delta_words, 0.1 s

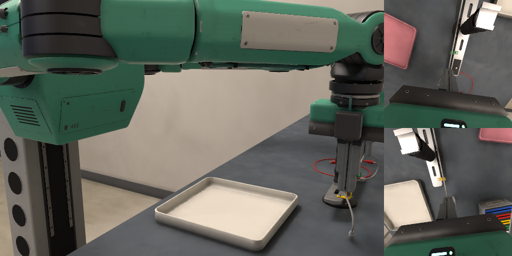R 230 194 496, 1 100 2, 84 1 -54, 0. L 347 195 680, 0 100 0, -84 0 54, 1. Base. Camera 274, 0 21 98, 100 1 0

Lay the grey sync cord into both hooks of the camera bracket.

R left 2 down 16 near 1 tipaway 0 close 1 L down 15 away 2 tipaway 0 close 1 B500500500
